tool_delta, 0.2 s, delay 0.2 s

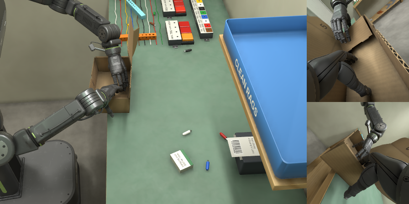R -151 921 874, 35 92 20, 3 -23 97, 81, tips 13 -11 103, 17 81 106, 4 89 105, -10 90 102, -24 88 86. L -155 962 1028, 1 100 -3, -31 3 95, 81, tips 13 9 103, 18 -89 104, 3 -89 105, -11 -90 102, -23 -88 86. Base. Camera 1835, 0 72 69, 100 0 0

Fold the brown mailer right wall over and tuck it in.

R508500506510509497478t500520501i500505498m500484500r500485500l501488506 L501502508500500500490t503498501i500499500m500507501r500500500l500500500 B500500500
